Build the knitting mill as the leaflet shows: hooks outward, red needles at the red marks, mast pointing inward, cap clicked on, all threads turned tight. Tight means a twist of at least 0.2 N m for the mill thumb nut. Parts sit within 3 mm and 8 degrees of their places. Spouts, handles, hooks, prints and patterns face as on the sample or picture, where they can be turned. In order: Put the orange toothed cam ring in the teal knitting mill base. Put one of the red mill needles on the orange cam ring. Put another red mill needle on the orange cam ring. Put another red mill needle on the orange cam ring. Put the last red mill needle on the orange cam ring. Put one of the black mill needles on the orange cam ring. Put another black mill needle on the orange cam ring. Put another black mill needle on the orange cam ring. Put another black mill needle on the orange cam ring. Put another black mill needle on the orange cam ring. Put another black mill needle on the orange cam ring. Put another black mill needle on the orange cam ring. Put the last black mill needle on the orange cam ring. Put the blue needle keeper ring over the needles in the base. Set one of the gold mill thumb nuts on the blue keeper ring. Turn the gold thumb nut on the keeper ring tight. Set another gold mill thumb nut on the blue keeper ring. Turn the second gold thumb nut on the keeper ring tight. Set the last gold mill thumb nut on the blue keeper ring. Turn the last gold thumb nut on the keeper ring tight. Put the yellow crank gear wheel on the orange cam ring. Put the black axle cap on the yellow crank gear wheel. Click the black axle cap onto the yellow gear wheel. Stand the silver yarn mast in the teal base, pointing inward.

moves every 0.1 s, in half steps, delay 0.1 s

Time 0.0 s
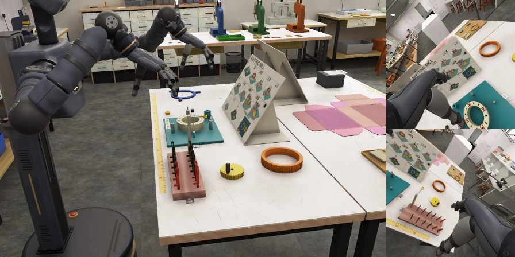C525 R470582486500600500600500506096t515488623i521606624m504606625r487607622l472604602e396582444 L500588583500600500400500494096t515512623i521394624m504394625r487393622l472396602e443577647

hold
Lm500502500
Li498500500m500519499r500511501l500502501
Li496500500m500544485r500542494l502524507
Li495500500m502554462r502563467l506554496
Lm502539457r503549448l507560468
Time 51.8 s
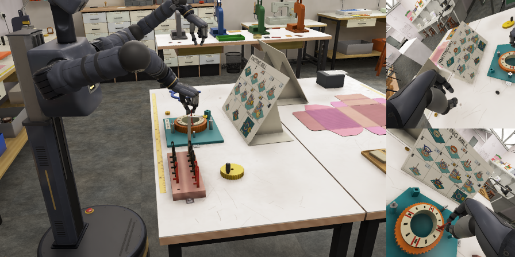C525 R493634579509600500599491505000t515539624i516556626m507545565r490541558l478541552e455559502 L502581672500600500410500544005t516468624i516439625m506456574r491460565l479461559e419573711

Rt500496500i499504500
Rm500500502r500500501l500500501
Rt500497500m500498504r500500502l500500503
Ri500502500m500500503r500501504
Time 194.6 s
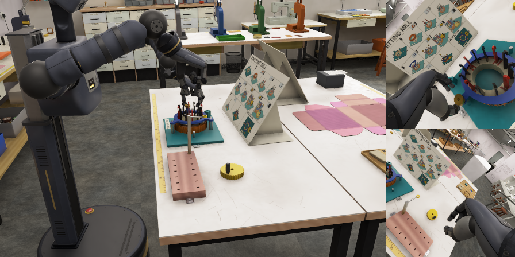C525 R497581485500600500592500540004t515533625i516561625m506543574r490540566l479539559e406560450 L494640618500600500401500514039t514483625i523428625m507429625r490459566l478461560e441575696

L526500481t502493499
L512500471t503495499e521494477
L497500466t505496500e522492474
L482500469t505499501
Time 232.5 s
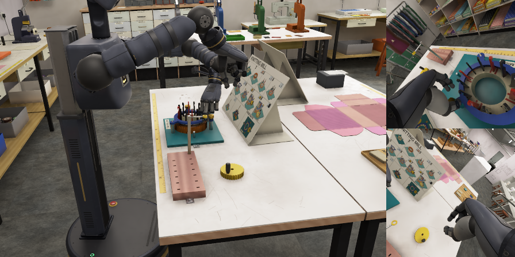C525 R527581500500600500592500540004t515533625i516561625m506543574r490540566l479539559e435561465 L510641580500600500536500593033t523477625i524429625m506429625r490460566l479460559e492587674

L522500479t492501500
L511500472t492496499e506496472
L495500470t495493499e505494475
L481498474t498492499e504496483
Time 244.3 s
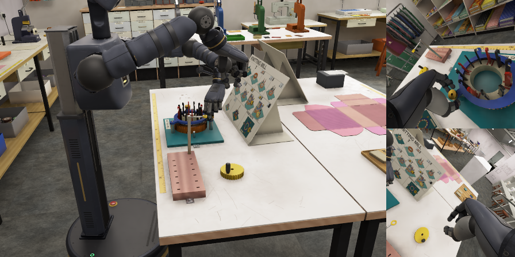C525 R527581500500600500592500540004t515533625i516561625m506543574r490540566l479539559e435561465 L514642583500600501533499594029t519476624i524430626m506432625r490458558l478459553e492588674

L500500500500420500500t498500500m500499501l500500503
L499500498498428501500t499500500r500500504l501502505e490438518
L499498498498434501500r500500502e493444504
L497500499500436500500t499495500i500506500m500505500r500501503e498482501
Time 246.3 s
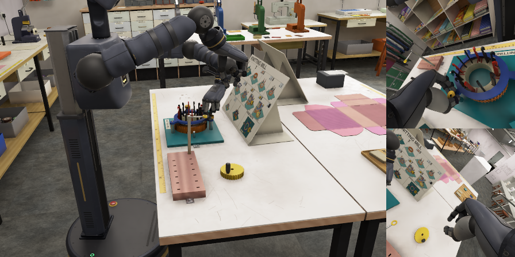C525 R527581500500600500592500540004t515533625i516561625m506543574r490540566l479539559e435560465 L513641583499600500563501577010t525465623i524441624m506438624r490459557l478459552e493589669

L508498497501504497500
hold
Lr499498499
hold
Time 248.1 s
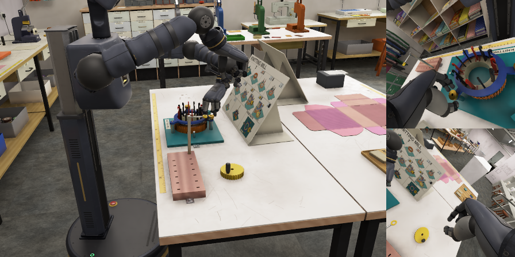C525 R527581500500600500592500540004t515533625i516561625m506543574r490540566l479539559e435560465 L514640583500600500566500575031t515476624i524430625m506430625r490460566l479461560e493588666

L511408531499490498500t500502500i500498500m500498500
L521406558499480498500
L529418583499470498500t500502500
L538436604498462497500e467470593
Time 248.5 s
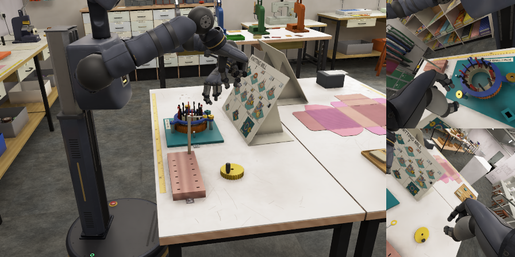C525 R527581500500600500592500540004t515533625i516561625m506543574r490540566l479539559e435560465 L516623590501600499559500581034t515478625i524428625m506428625r490460566l479461560e492579674

L542454613498458497500e457472596
L542470618498456497500
L543480620500456496500
L545488618500456496500e447496577
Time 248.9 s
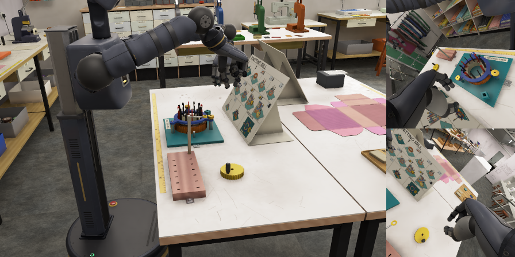C525 R527581500500600500592500540004t515533625i516561625m506543574r490540566l479539559e435560465 L525612613504600498532500595035t515478624i524428625m506428625r490460566l479461560e483574695

L543496620500456496500e448494567
L544500621501456494500
L546500620501456494500
L549498618501454494500
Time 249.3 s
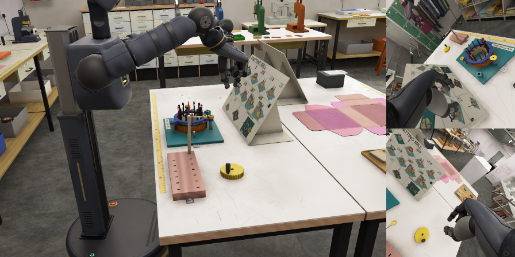C525 R527581500500600500592500540004t515533625i516561625m506543574r490540566l479539559e435561465 L535611640508600500499500600035t515478624i524428625m506428625r490460566l479461560e471574710

L551500617501454494500e464498533
L554500615503454493500e470492524
L559500612504452495500
L570500602504450495500
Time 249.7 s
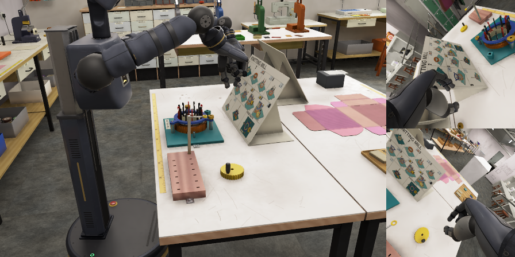C525 R527581500500600500592500540004t515533625i516561625m506543574r490540566l479539559e435560465 L546610666511599504464500593035t515478624i524428625m506428625r490460566l479461560e463574717

L584504586504450495500
L591532549504456495500
L586564512504466495500
L562598493503478498500e539530465
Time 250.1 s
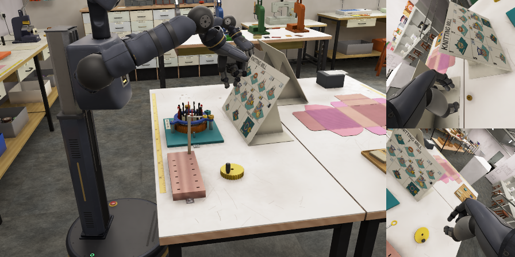C525 R527581500500600500592500540004t515533625i516561625m506543574r490540566l479539559e435560465 L563613684511599510433500575035t515479624i524428625m506428625r490460566l479461560e467574714

L535618492503488498500e525542479
L516622495e510546489
L505614497e508548490
L501584497499500498500e506538494
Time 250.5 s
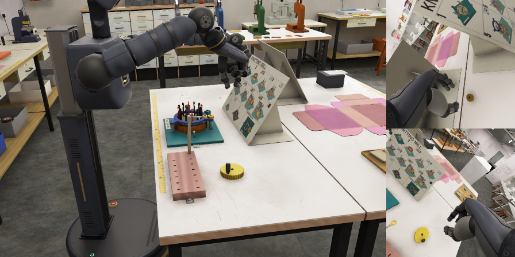C525 R527581500500600500592500540004t515533625i516561625m506543574r490540566l479539559e435560465 L572636684511599513425500567035t515479624i524428625m506428625r490460566l479461560e473582709

L501552497
L501522497
L499506498
hold
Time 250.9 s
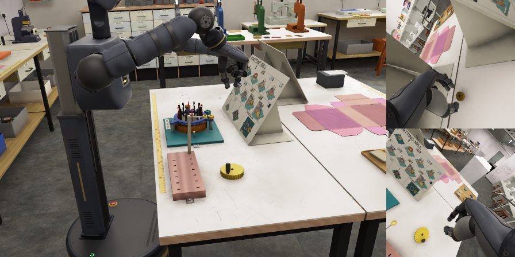C525 R527581500500600500592500540004t515533625i516561625m506543574r490540566l479539559e435560465 L573649684512599513425500567035t515479624i524428625m506428625r490460566l479461560e474588708

hold
hold
L497514499
L496530500
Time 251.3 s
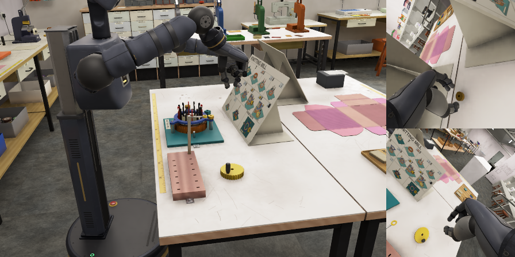C525 R527581500500600500592500540004t515533625i516561625m506543574r490540566l479539559e435560465 L573649684512598513425500567035t515479624i524428625m506428625r490460566l479461560e474588708

L498536501
L500530500
L500518500
hold
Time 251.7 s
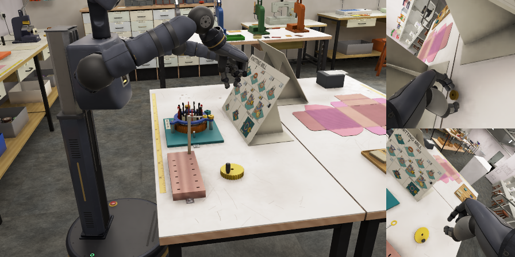C525 R527581500500600500592500540004t515533625i516561625m506543574r490540566l479539559e435560465 L572656684512598513425500567035t515479625i524428625m506428625r490460566l479461560e474592707

hold
Lt500495500i500504500m500504500
Lt500487500i500512500m500512500
Li500512500m500512500
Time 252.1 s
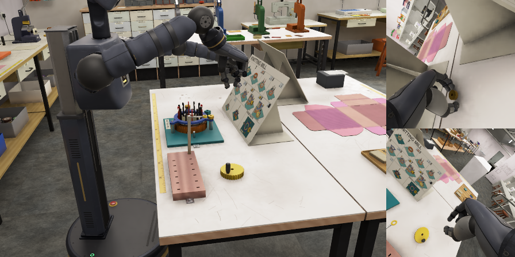C525 R527581500500600500592500540004t515533625i516561625m506543574r490540566l479539559e435560465 L572656684512598513425500567030t515476625i524430625m506430625r490460566l479461560e474592707

Lt500496499i500502499m500502499
Lt501492497i499502498m500501498r500499498l500499498
Lt502488496i499504498m500503498r500500497l501500497
Lm500505498r500500497l501499497
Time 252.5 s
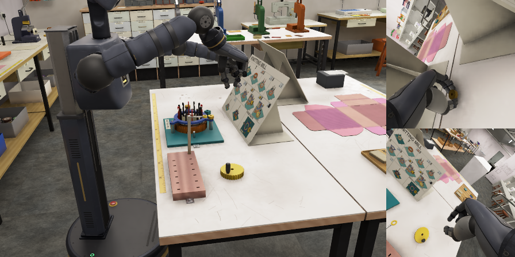C525 R527581500500600500592500540004t515533625i516561625m506543574r490540566l479539559e435560465 L572657684512598513425500567019t515469624i524435625m506436625r490459565l478461558e474592707

Lt501491498i499506499r500500497l501499497
Lr500500497
Lr500500497l500500498
hold
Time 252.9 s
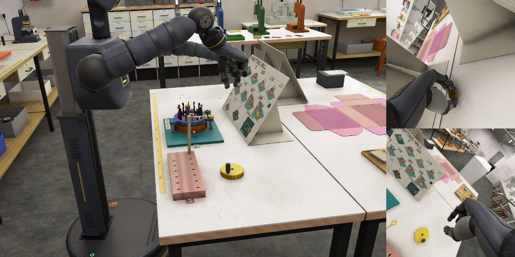C525 R527581500500600500592500540004t515533625i516561625m506543574r490540566l479539559e435560465 L572656684512598513425500567018t515469624i524435625m506436625r490460561l479460555e474592707

L500498500r500499497l500500498
L500486500
L500472500r500499498l500499498
L500464500
L500466500r500499498
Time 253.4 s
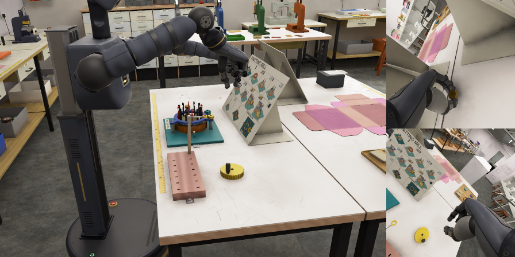C525 R527581500500600500592500540004t515533625i516561625m506543574r490540566l479539559e435560465 L572654684512598513425500567018t515469624i524435625m506437625r490459558l479460552e474591708

L500478500
hold
hold
hold
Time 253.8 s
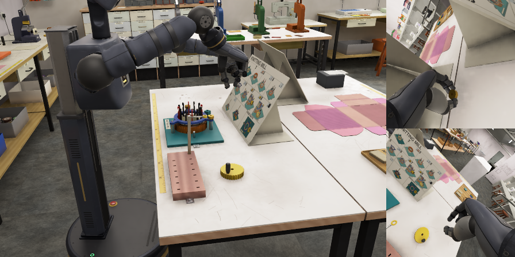C525 R527581500500600500592500540004t515533625i516561625m506543574r490540566l479539559e435560465 L572649684512598513425500567018t515469624i524435625m506437625r490458556l478459552e473589708

B496500505
B483500518
R497498502 L497498502 B468499535
R490492506 L489492505500498500500 B459498545
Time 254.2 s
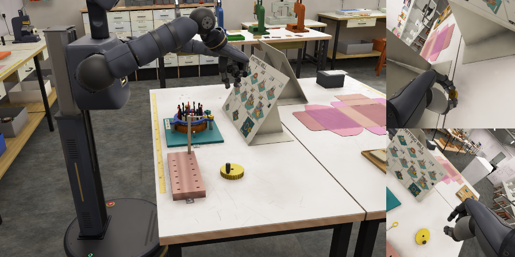C525 R527582504499600500590501543004t515533625i516561625m506543574r490540566l479539559e435560466 L566650689511599513423499564018t515469624i524435625m506437625r490458556l478459552e468589710

L485490507 B460498544
B470499531
Lt500490497m500503499r499499500l500499499 B487500513
R515512490 L515508490
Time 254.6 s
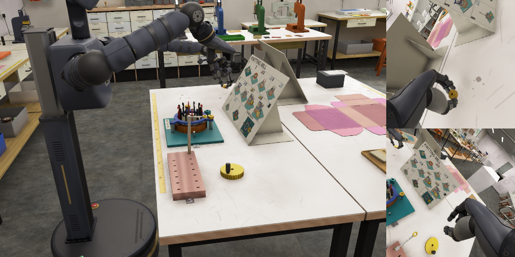C525 R519580521501600499585500553004t515533625i516561625m506543574r490540566l479539559e435560472 L536648710510598514416501554018t515469624i524435625m506437625r490458556l478459551e437589718

hold
hold
hold
hold
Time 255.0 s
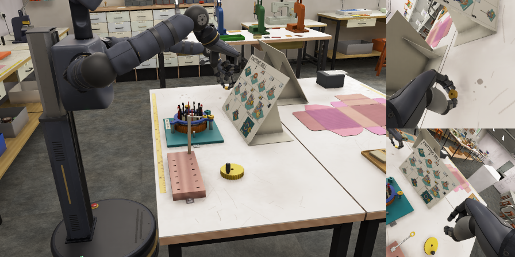C525 R521581519500600500585500552004t515533625i516561625m506543574r490540566l479539559e435560472 L539649708509599514416500555018t514469624i524435625m506436625r489457556l478458551e438589718

hold
hold
hold
hold
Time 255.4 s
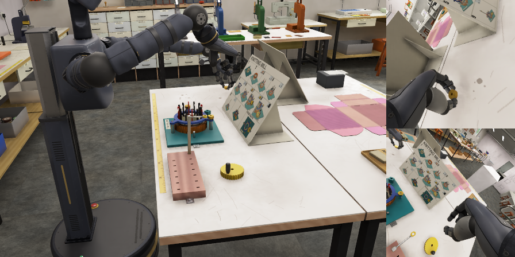C525 R521581520500600500585500553004t515533625i516561625m506543574r490540566l479539559e435560472 L539649708509599515416500554018t514469624i524435625m506436625r489457556l478458551e437589718

L497482499
L497462495
L490434478
L478414457500502500500
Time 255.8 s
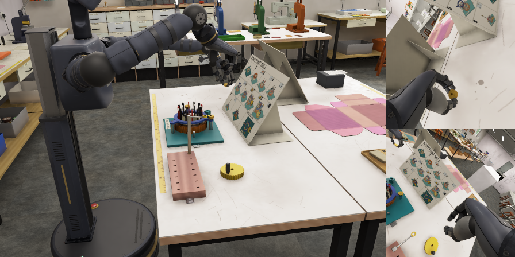C525 R521581520500600500585500553004t515533625i516561625m506543574r490540566l479539559e435560472 L538644707509599515416500554018t514469624i524435625m506436625r489457556l478458551e437587718

L465412434500504500500
L454424413500504500500t502491497e473452517
L449442397500504500500
L444458391498504501500
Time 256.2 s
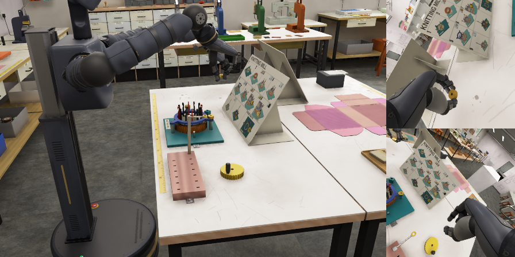C525 R521581520500600500585500553004t515533625i516561625m506543574r490540566l479539559e435560472 L530626691510598515417500556018t514469624i524435625m506436625r489457556l478458551e431578722

L442470387499506503500
L442478387500506500500
L443484385500506500500e509480492
L442490383498506501500e518476484
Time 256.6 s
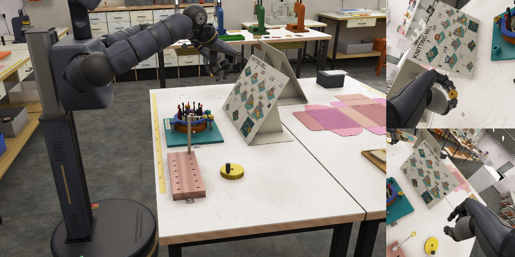C525 R521581520500600500585500553004t515533625i516561625m506543574r490540566l479539559e435560472 L518620667511598514420500560018t515469624i524435625m506436625r489457556l478458551e430573723

L442494383
L441498386498504501500
L441498386500506500500
L440500384500506500500
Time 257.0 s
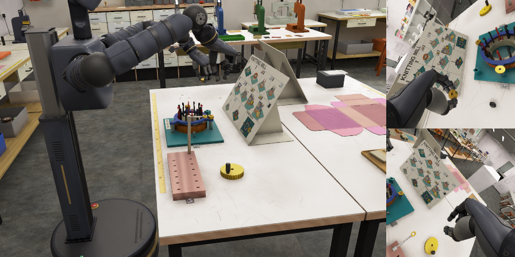C525 R521581520500600500585500553004t515533625i516561625m506543574r490540566l479539559e435560472 L505619642511598514422500563018t515469624i524435625m506436625r489457556l478458551e435569718

L442498383498506501500e553476442
L442500383
L441500386500504500500
L441502386500506500500
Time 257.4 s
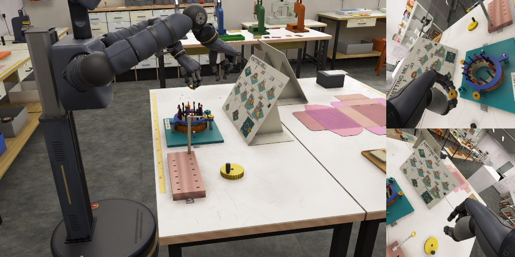C525 R521581520500600500585500553004t515533625i516561625m506543574r490540566l479539559e435560472 L492619616512598513424500565018t515469624i524435625m506436625r489457556l478458551e446564706

L441506386498506501500e553484402
L441514386498506501500e549486391
L443528389500506500500
L449544397
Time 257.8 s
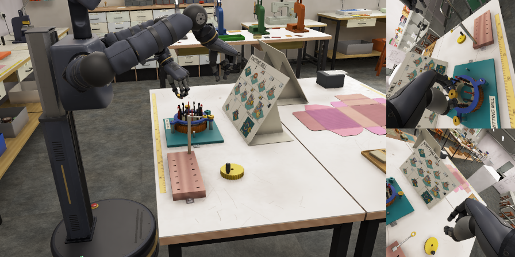C525 R521581520500600500585500553004t515533625i516561625m506543574r490540566l479539559e435560472 L479621591512598513427500569018t515469624i524435625m506436625r489457556l478458551e458561685

L463562427500502500500
L479568459
L490556485498502501500
L496534498
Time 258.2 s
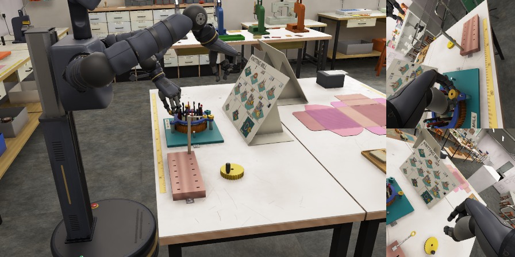C525 R521581519500600500585500553004t515533625i516561625m506543574r490540566l479539559e435560472 L472634577512598513429500570018t515469624i524435625m506436625r489457556l478458551e465568667

L499516503
hold
hold
hold
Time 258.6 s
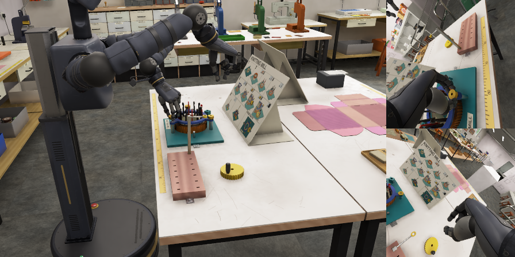C525 R521581520500600500585500553004t515533625i516561625m506543574r490540566l479539559e435560472 L472638577512599512429500570018t515469624i524435625m506436625r489457556l478458551e466571666

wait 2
L503502501
L503508501
L503510501e500496496
L500510500e501500497
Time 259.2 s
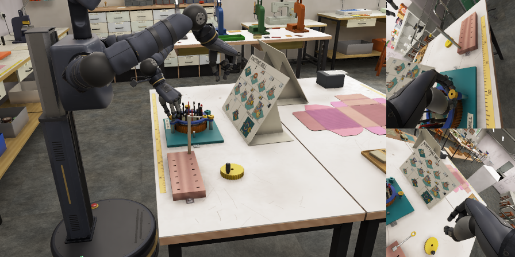C525 R521581520500600500585500553004t515533625i516561625m506543574r490540566l479539559e435560472 L472639577512599512429500570018t515469624i524435625m506436625r489457556l478458551e466572666

L498508501
L498510501
L500506500t501491498
hold
